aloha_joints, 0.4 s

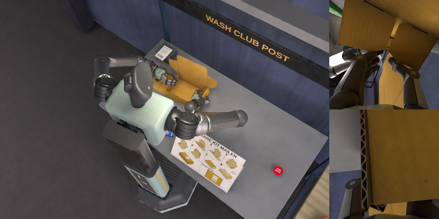R joints 54 38 -123 115 60 -73 -26, 487 -135 55, 76 -2 -65, 8 99 6, 36, tips 0 -21 145, 23 37 145, 0 33 145, -23 29 147. L joints 53 46 -93 76 -18 54 -37, 494 92 89, -7 -97 -23, 95 0 -30, 20, tips 0 20 147, 23 -10 150, 0 -18 147, -23 -18 146. Torso joints 818. Base. Camera -398 -545 1864, 34 30 -89, 48 -87 -11
[0.918, 0.805, -1.624, 1.322, -0.318, 0.938, -0.654, 0.16, 0.000, 0.020, 0.147, 0.023, -0.010, 0.150, 0.000, -0.018, 0.147, -0.023, -0.018, 0.146, 0.944, 0.656, -2.143, 2.009, 1.040, -1.275, -0.456, 0.29, 0.000, -0.021, 0.145, 0.023, 0.037, 0.145, 0.000, 0.033, 0.145, -0.023, 0.029, 0.147, 0.818, 0.000, 0.000, 0.000]

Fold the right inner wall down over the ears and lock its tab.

[0.911, 0.798, -1.626, 1.305, -0.316, 0.946, -0.654, 0.18, 0.000, 0.023, 0.148, 0.023, -0.011, 0.150, 0.000, -0.018, 0.147, -0.023, -0.018, 0.146, 0.860, 0.778, -2.018, 2.050, 0.856, -1.099, -0.282, 0.20, 0.000, -0.015, 0.145, 0.023, 0.038, 0.147, 0.000, 0.028, 0.146, -0.023, 0.021, 0.147, 0.818, 0.000, 0.000, 0.000]
